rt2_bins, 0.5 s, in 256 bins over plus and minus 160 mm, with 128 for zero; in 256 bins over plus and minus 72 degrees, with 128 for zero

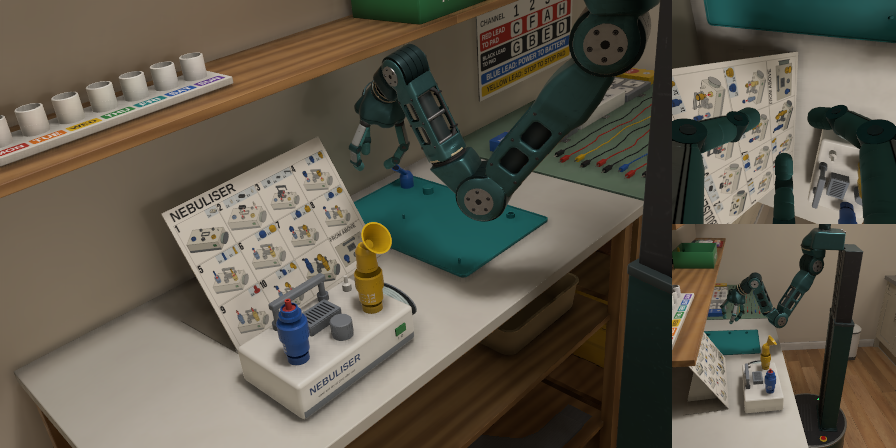R 488 191 267, 27 13 -96, -94 27 -22, 51, tips 0 -34 152, 29 17 152, -29 17 153. Base. Camera -641 886 827, 78 -41 -47, -52 -84 -13

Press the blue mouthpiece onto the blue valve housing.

0 128 128 91 128 128 128 166 128 128 128 128 128 128 128 128 128 128 128 128
